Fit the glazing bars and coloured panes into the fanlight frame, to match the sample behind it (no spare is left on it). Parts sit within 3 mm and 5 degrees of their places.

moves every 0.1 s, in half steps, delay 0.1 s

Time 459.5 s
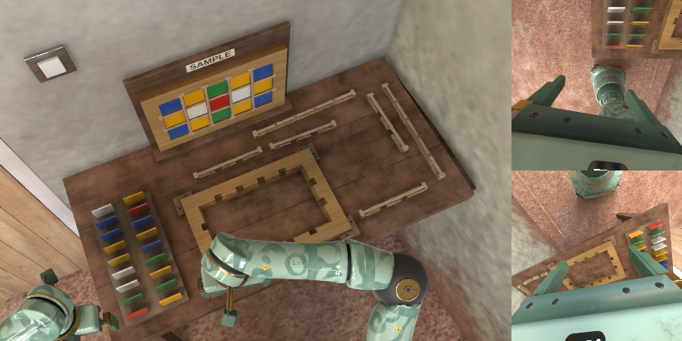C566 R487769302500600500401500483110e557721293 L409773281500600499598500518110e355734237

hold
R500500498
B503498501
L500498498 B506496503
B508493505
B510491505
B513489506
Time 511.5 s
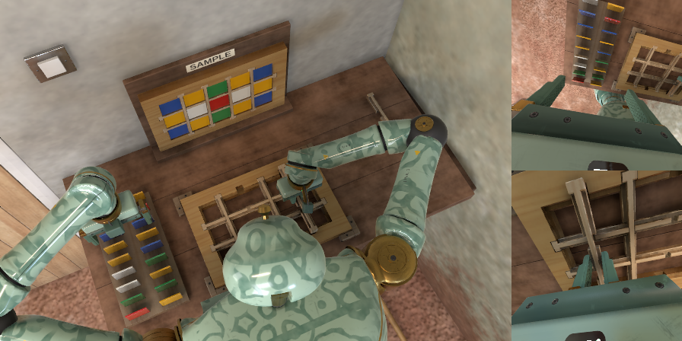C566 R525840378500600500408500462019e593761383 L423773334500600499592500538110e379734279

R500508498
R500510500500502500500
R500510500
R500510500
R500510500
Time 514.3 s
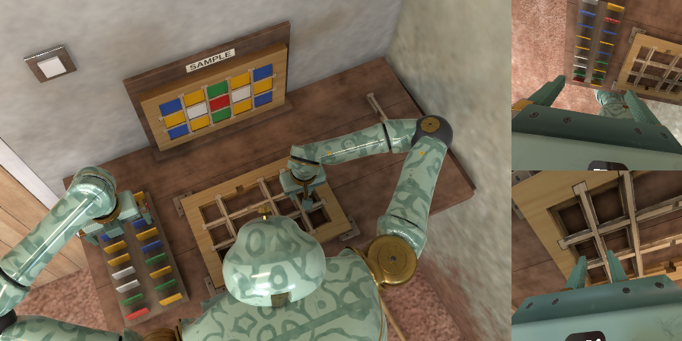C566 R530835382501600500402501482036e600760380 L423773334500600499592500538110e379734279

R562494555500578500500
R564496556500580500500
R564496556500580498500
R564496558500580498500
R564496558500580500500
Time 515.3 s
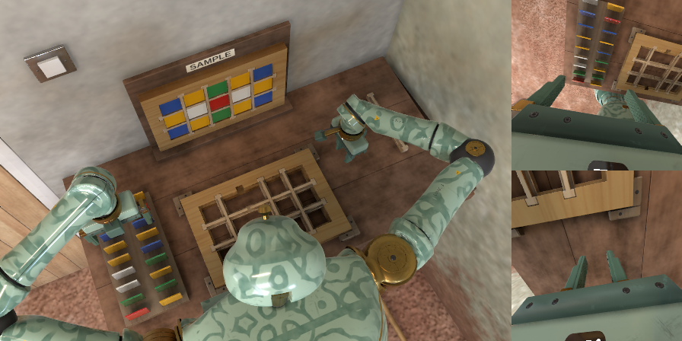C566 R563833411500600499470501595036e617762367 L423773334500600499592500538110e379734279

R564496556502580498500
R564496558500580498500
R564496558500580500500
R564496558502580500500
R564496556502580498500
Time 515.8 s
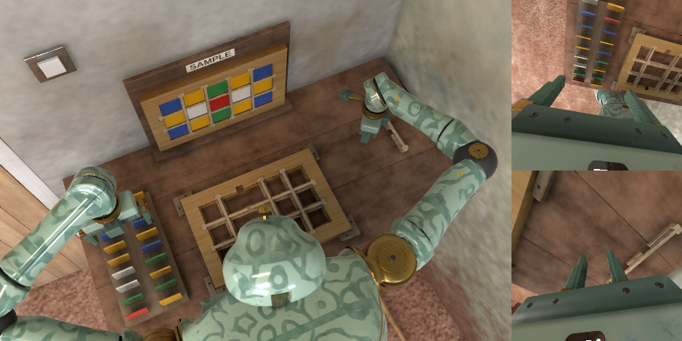C566 R580832426499600499541501591036e617763367 L423773334500600499592500538110e379734279

R562496555500580498500
R558500555500576498500
R550508547500564498500
R538518534502548498500
R522522521502528498500
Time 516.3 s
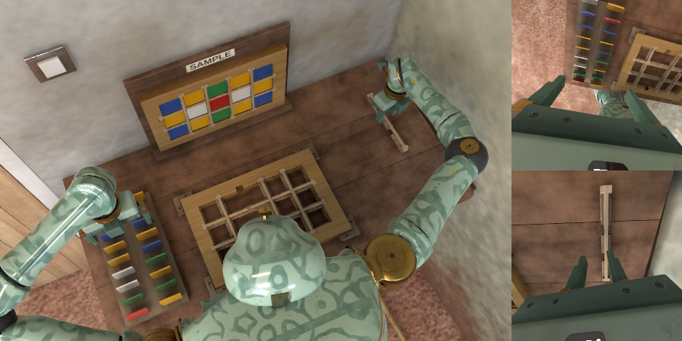C566 R594832438500600499586501551036e613765371 L423773334500600499592500538110e379734279

R509520508500512500500
R502510502
hold
hold
hold
hold
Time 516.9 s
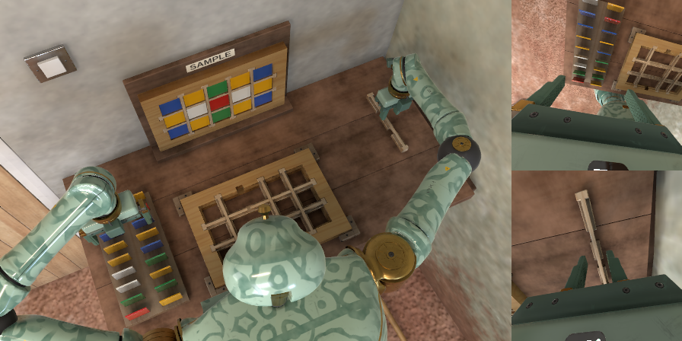C566 R597836441500600500592500539036e611767372 L423773334500600499592500538110e379734279

R500514498
R501528496
R501542496
R501544496
R503538496
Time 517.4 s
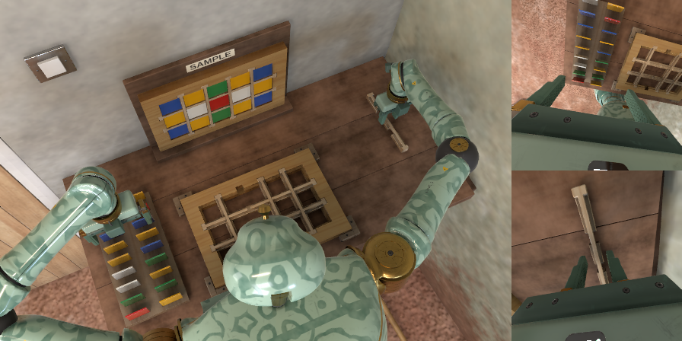C566 R597844441500600499592500539036e610770373 L423773334500600499592500538110e379734279

R500526498
hold
R500502500
hold
hold
R500500498500500500474
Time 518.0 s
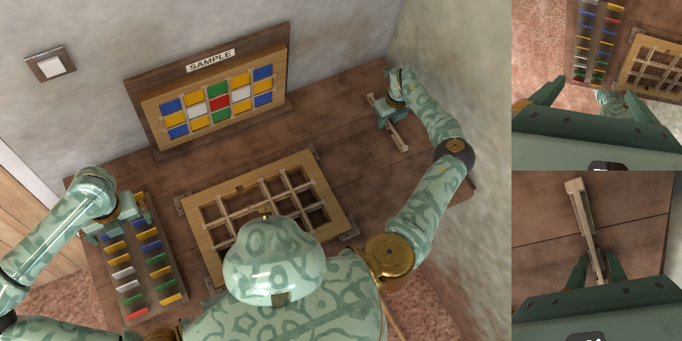C566 R597847441500600500592500539036e610771373 L423773334500600499592500538110e379734279

hold
hold
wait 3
R500488500
R500474500
R498454500
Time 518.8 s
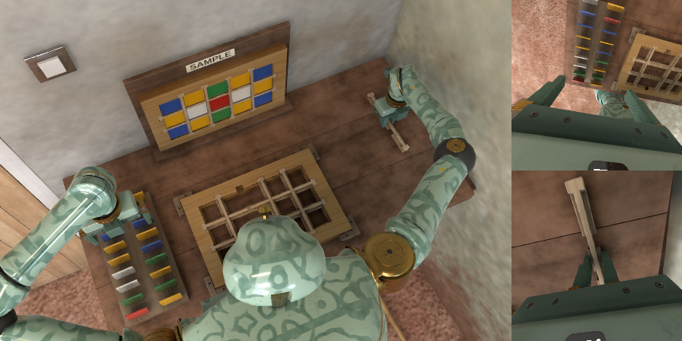C566 R597845441500600500592500539019e610770373 L423773334500600499592500538110e379734279

R495442495e511470494
R477444481
R454456464
R428474445
R408488430
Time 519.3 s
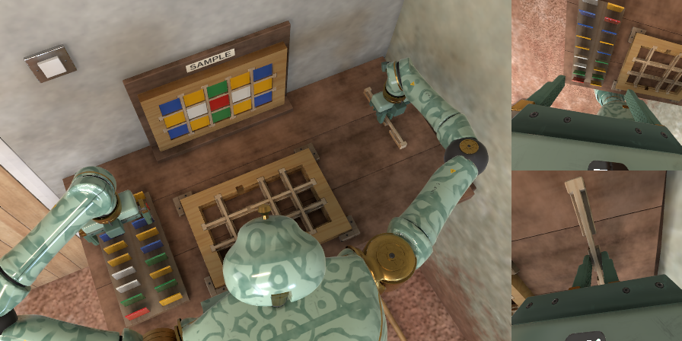C566 R588834434500600500592500539019e615765369 L423773334500600499592500538110e379734279

R397496422
R395498422
R395498422
R394500419
R394500419e473500523
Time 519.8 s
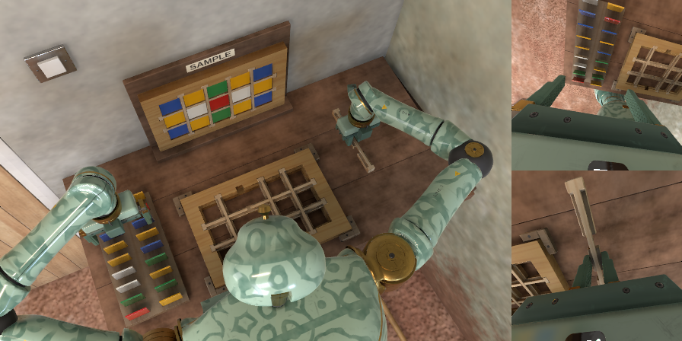C566 R561833414500600500592500539019e615765369 L423773334500600499592501538110e379734279

R394498419e463498531
R394498419
R394500419
R391498421498502502500
R392498419
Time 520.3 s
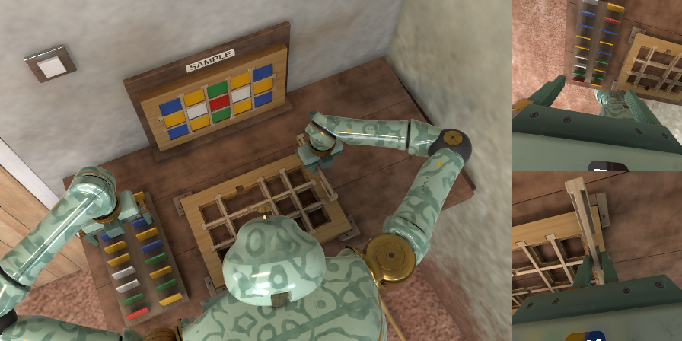C566 R534833394500600500592500539019e603766378 L423773334500600499592501538110e379734279

R394500419
R394500419
R395498422
R397498422
R408502428
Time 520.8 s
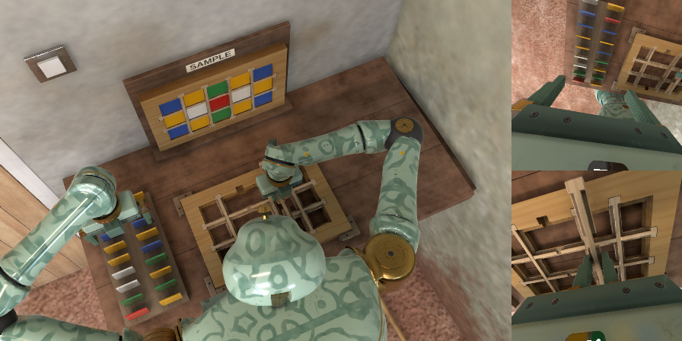C566 R506833374500600500592500538019e576770388 L423773334500600499592501538110e379734280

R424506442
R450510463
R475516481
R491522492
R498522498
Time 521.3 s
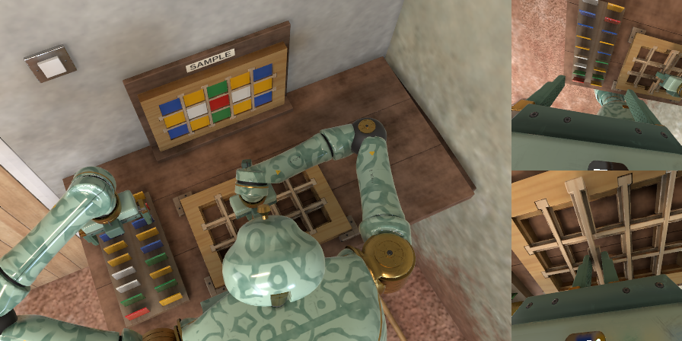C566 R495837365500600500592500538019e562774389 L423773334500600499592500538110e379734279

R500516500
R500510500
hold
hold
hold
